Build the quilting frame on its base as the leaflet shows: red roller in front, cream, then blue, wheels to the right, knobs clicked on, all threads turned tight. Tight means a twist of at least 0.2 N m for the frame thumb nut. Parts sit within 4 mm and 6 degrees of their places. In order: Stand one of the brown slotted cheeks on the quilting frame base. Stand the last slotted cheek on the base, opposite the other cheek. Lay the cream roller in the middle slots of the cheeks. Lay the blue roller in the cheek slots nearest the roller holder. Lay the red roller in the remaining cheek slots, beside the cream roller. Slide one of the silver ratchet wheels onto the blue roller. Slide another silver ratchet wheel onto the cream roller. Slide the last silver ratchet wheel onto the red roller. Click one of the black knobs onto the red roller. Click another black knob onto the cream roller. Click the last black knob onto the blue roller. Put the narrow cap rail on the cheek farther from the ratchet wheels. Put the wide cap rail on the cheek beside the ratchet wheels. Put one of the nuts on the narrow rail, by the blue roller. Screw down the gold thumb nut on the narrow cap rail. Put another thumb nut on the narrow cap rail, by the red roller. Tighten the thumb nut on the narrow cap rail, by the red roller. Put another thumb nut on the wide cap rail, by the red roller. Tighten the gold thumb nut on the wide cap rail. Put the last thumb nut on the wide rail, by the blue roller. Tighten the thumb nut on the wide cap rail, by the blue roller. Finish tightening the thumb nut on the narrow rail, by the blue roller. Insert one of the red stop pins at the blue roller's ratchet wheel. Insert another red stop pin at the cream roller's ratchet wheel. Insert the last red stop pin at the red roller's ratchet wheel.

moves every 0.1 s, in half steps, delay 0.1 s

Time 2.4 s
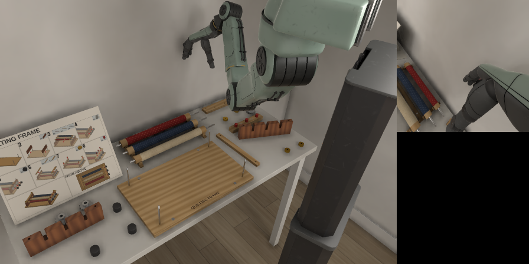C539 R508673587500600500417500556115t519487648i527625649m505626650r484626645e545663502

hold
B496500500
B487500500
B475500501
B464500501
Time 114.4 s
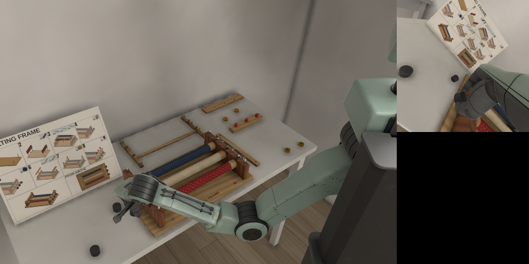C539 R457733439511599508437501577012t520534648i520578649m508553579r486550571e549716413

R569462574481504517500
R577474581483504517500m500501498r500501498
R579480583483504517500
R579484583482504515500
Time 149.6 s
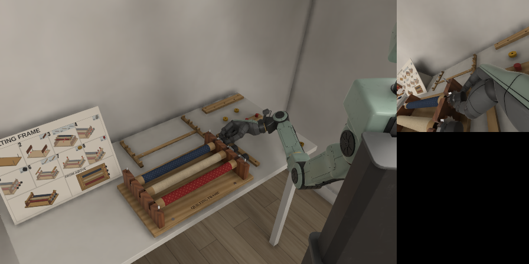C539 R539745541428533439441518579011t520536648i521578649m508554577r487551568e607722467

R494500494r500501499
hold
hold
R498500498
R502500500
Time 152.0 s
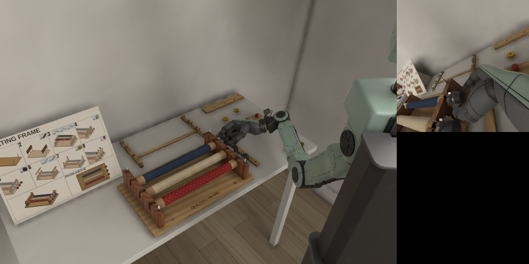C539 R541745542428532439441518579028t520524648i519589650m508552587r487550576e609720469

R535492517
R526492511m500500501
hold
hold
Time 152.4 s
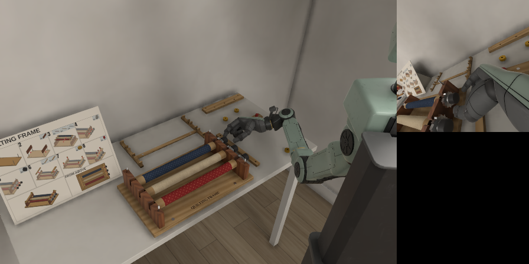C539 R547744546428532439441518579026t520525649i520588650m508552589r487548580e611719472

hold
hold
Rt500499500i500501500m500500501
Rt499491502i501511502m500501511
Rt499478502i504522502m498517541
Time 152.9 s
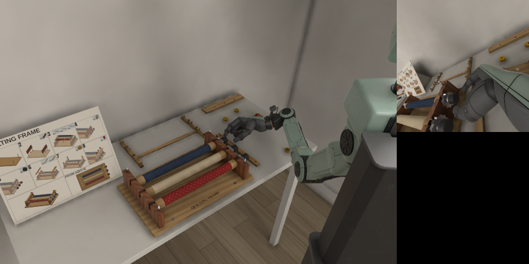C539 R547744545428532439441518579027t520524649i520589650m508552590r487548580e611719471

Rt500472501i508531500m498543556
Rt501472497i509525497m499567546
Ri507515497m502558521
Rm503531503
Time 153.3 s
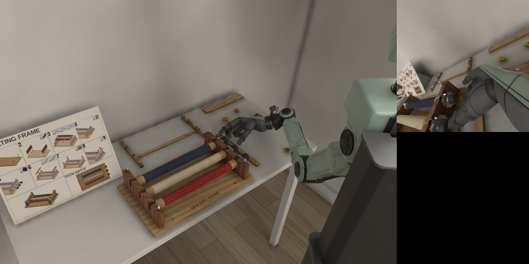C539 R547744545428532439441518579100t520493649i528622650m506603649r487548580e611719471

Rm502513500
Ri501501500m501505500
hold
hold
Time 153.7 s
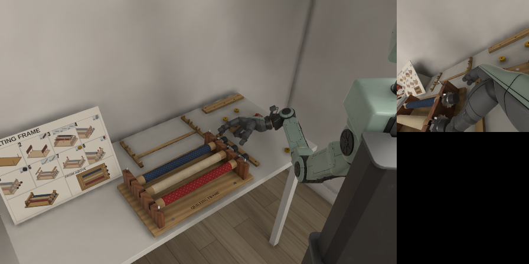C539 R547744546428532439441518579115t520488647i530625649m508625650r487548580e611719472

R502494500504508494500t499508501i500494501m500497500
R502488498506514488500t499511501i500490501m500493500
R500480494509520484500t500513501i500489500m500490500
R500476494511524482500t500512501i500490500m500489500
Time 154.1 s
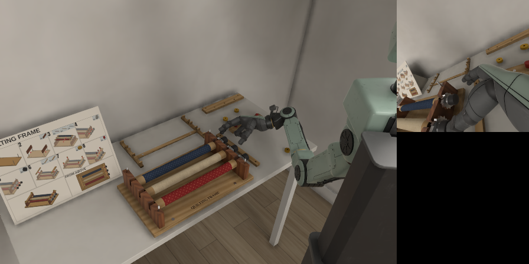C539 R547743546426537443446518582108t519494648i531619650m508623650r487548580e611721468

R500474494511526480500t500511500i500490500m500489500
R498474496511528478500t500512500i500489500m500489500
R498476496511528478500t500512500i500489500m500489500
R498476494511526480500t500511500i500489500m500489500
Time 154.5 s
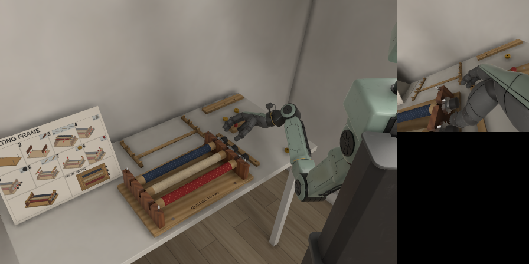C539 R547738545424554463467518593080t519508649i531606650m508609650r487548580e609728456

R500478492511526480500t500509500i500489500m500489500
R500484494511526478500t500509500i500489500m500489500
R500490494509526478500t500508500i500489500m500489500
R500494494505526478500t500508500i500495500m500489500
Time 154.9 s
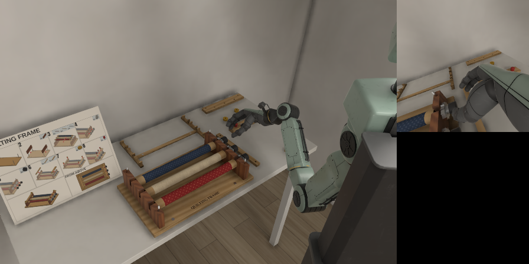C539 R548734545429568484490513599054t519521649i531592650m508595650r487548580e607731448

R502500494501526476500t500502500i500495500m500494500
R504506494499528476500t500503500m500496500
R504510494499528474500t500505499i500495499m500497499r500500499
R504514494499526474500t500501500i500499500m500499500r500500501
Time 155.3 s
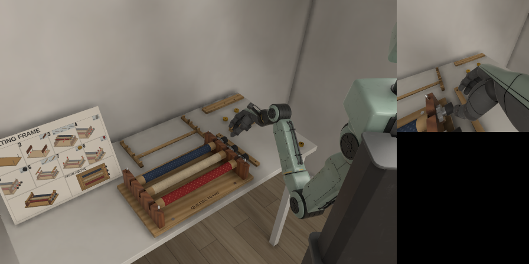C539 R549734544442582501516510598038t519527649i531584650m508585650r487548580e602732443

R502516494499526474500t500501500r500500501
R502520494497526474500t500499500r500500501
R504520496495526474500
R504520496493528476500
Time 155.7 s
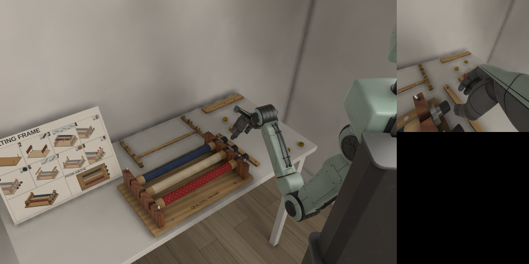C539 R550738544458590510535506593036t519529649i531583650m508584650r487548580e598732442

R504518496491528476500
R504520498489526476500
R502520498487526476500
R504520498485528478500
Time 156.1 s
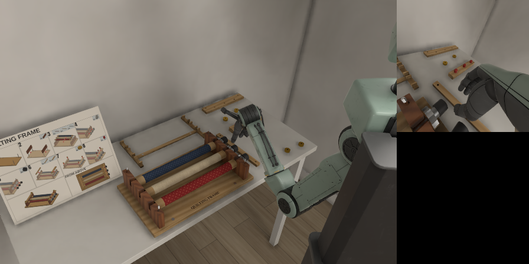C539 R553743543479597511557503582036t519529649i531583650m508584650r487548580e590729447

R504518500487526478500
R504518500487524478500
R502516498489522482500
R504512498492518486500
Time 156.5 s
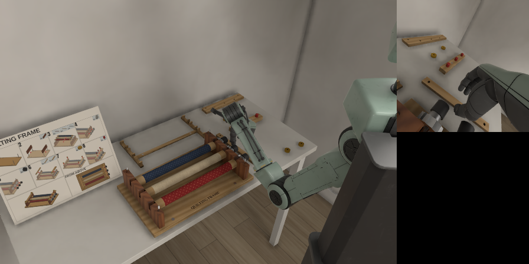C539 R554746542494600505571501570036t519529649i531583650m508584650r487548580e584726451

R502506498496508492500
R500500500
R500500500500500500500
hold
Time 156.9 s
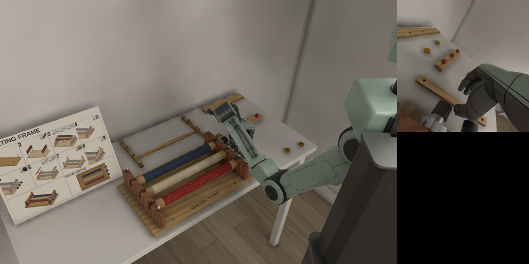C539 R555748542501600502576498564036t519529649i531583650m508584650r487548580e581724454

R500502500
R500518502
R500534502
R500540502
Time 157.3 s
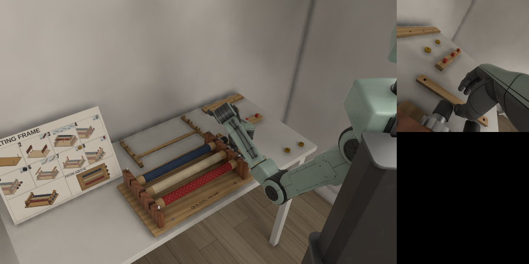C539 R555751542501600501577498564036t519529649i531583650m508584650r487548580e581724454

R498536502
R500522500
hold
R500502500
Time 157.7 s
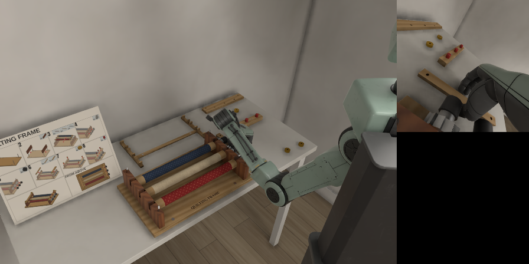C539 R555757542501600501577498564036t519529648i531583650m508584650r487548580e582725452

R500502500498500500500
hold
hold
Rt500501500i500498500m500498500
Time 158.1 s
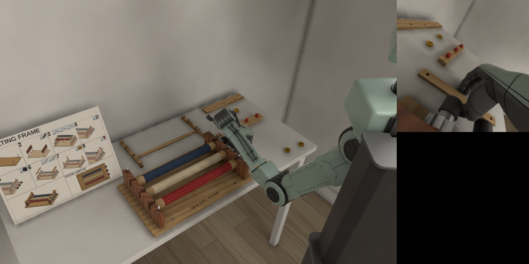C539 R555757542501600501577499564036t520529648i531583650m508584650r487548580e582725453

Rt500504500i500494500m500495500
Rm500494500
Rt500504500i500494500m500494500
Rt500504500i500494500m500494500
Rt500504500i500494500m500494500
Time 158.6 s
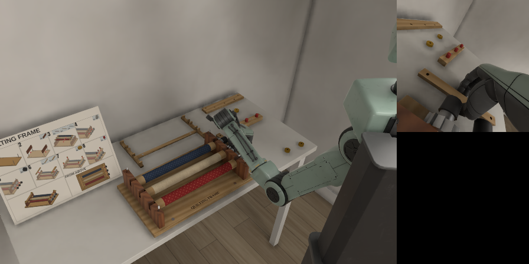C539 R555757542501600500577499564027t520532649i531578650m508578650r487548580e582725453

Rt500504500i500494500m500494500
Rt500505500i500494500m500494500
Rt500504499i500497499m500498499r500500499
Rt501514496i499494497m499494497r500500497
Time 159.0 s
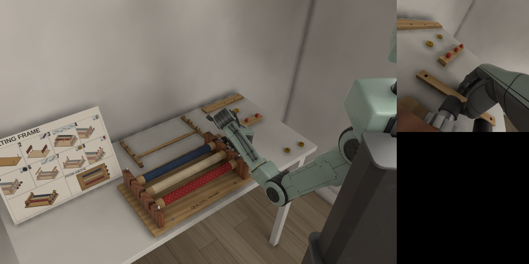C539 R555757542501600501577499564019t520534649i531572651m508572651r487548580e582725453

Rt502523493i498490496m499491495r500500496
Rt502526491i498488495m499489494
R500498500t502526492i498487496m499488495r500500496
R500480500502498500500
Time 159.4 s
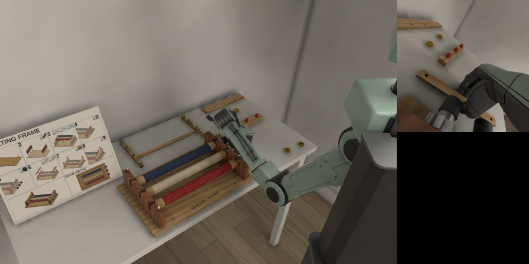C539 R555757542501600500577499564016t520536648i531571650m508571650r487548576e582725453

R500458500502492500500r500500497
R500442500500482500500i497487495r500501497
R500434500500472500500
R500428500500466500500t503525492m500488494r500501497
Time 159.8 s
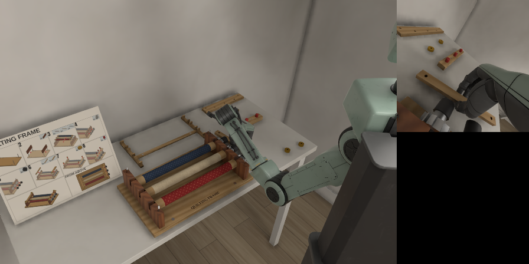C539 R554747542501600501570498572016t519536648i531571650m507571650r487549572e583725453

R500428498500464500500
R496432494500464500500r500501497
R490438490500464500500
R483444485500464500500
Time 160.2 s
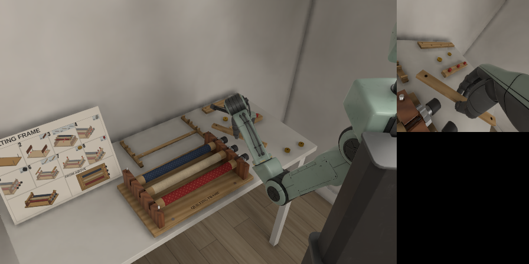C539 R554734542501600502550498586016t519536648i531571650m508571650r487550570e583725454

R481452479500464500500r500502499
R475460473498464500500
R471468467498464500500
R465474461500464500500
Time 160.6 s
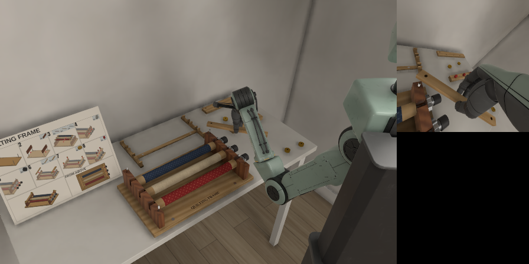C539 R550723537500600502524498597016t519536649i531571650m508571650r487552568e583724454

R461482457500462500500
R456488451498462500500
R452494448498464502500
R450498444498464502500
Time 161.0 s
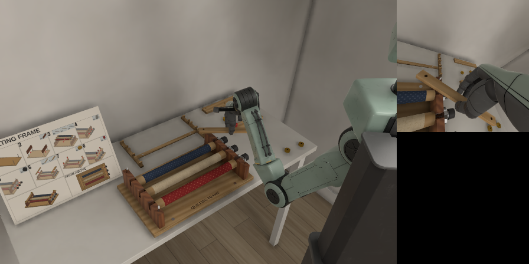C539 R540718526500600502492498600016t519536649i531571650m508571650r487552568e582726450

R448500444498464500500
R448500444500464500500
R448500444500464502500
R448500442498464502500
